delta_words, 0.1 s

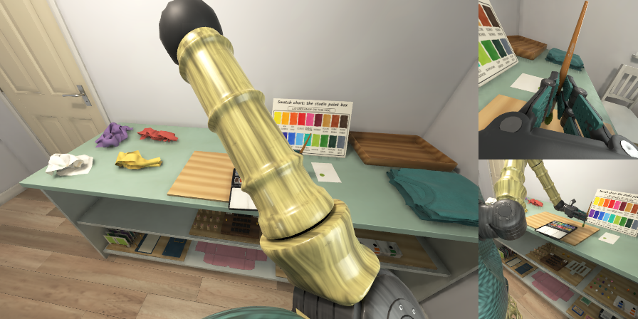R 249 446 635, 98 17 -11, -11 1 -99, 9. Base. Head -40 36. Camera 572, 0 59 81, 100 0 0

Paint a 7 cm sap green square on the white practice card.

R right 37 down 1 away 4 tipaway 0 close 9 B500500500
